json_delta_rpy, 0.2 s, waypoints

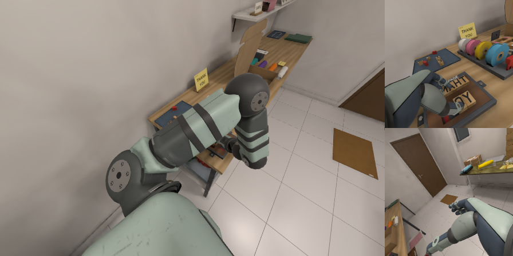R 460 -228 384, 68 66 -33, 61 -75 -25, 81, tips 13 -10 103, 18 89 104, 3 90 105, -11 90 102. L 478 226 57, 53 10 -84, 17 -99 -1, 25, tips 13 -13 104, 13 -64 105, 5 -36 58, -8 -35 51. Base. Head 49 51. Camera 103 55 622, 40 48 -78, 76 -65 0

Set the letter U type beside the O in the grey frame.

{"right": {"position": {"x": -0.4, "y": 0.3, "z": 0.3}, "rotation": {"roll": -0.1, "pitch": -0.1, "yaw": 0.0}}, "left": {"position": {"x": -11.7, "y": 26.0, "z": 9.3}, "rotation": {"roll": -0.2, "pitch": 0.2, "yaw": -5.5}, "grip": 0.31, "thumb": {"thumb_x": 0.1, "thumb_y": 0.5, "thumb_z": 0.0}, "index": {"index_x": 0.0, "index_y": -0.9, "index_z": 0.0}, "middle": {"middle_x": 0.0, "middle_y": -0.3, "middle_z": 3.2}, "ring": {"ring_x": 0.0, "ring_y": 0.9, "ring_z": 4.5}}, "base": {"forward": 0.1, "left": -0.2, "turn_left": 0.0}, "head": {"pan": -0.5, "tilt": -0.1}}
